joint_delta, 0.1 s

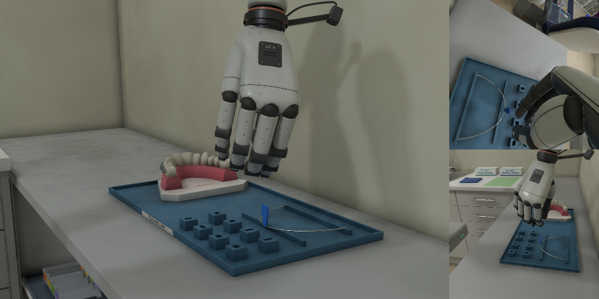R joints 3 28 70 -51 118 70, 636 -50 978, 1 40 -92, -43 -83 -36, 14, tips 22 49 177, 30 84 178, 6 84 178, -17 85 172, -39 88 155. Torso joints 406. Base. Camera 153 -773 1159, 49 85 -19, 86 -51 -2

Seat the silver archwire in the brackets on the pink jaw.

R515534455474606605499t500501500i500500500m500501500l500500500 B500500500
